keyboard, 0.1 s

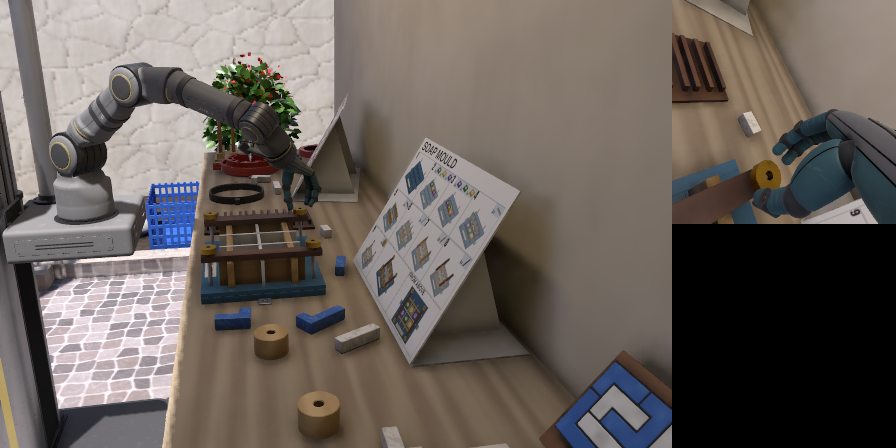R -80 379 1279, 0 100 -1, 77 1 64, 36, tips 13 15 105, 20 63 106, 6 64 105. Base. Camera 490, 0 32 95, 100 0 0

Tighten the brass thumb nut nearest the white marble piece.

> a1 f1
